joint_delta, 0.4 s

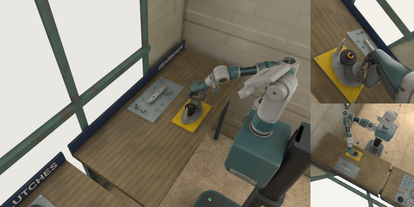R joints 72 93 -79 132 71 -50 26, 414 -273 102, 0 0 -100, 94 34 0, 8, tips 18 30 107, 18 61 109, 6 44 65, -10 43 57, -22 41 52. Torso joints 648. Base. Camera 64 644 1091, 39 -56 -73, -82 -57 0

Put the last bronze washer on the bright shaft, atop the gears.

R500499500500499499501501t500498500i500501500m500500501r500500500l500500500 B500500500
